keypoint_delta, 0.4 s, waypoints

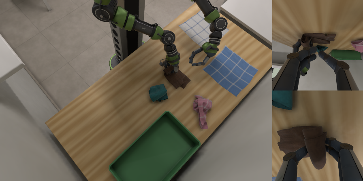R 223 948 472, 8 99 -12, -54 14 83, 15, tips 0 -15 144, 12 17 145, -12 17 146. L 344 876 484, -67 61 -43, 54 0 -84, 4, tips 0 11 146, 12 -10 147, -12 -10 147. Base. Camera 1750, 1 94 33, 100 -1 0

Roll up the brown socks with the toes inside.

R493502509509495490505500497t500500501i500499500m500500501 L500500500503500497498500504t500501500i500500500m500500500 B500500500
